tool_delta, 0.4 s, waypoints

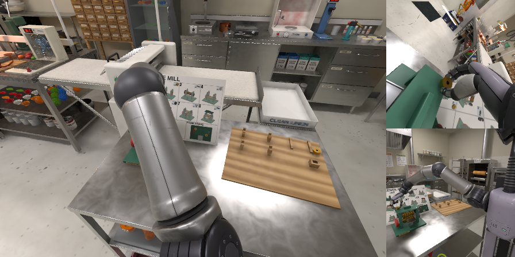R -226 434 578, 0 100 -1, -92 0 39, 21, tips 11 23 104, 20 57 105, 5 56 105, -8 34 52. Base. Head -78 40. Camera 597, 0 64 76, 100 0 0

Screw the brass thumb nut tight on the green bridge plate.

R499499500500501613485t504516495i498492498m500494498r500500497 B500500500
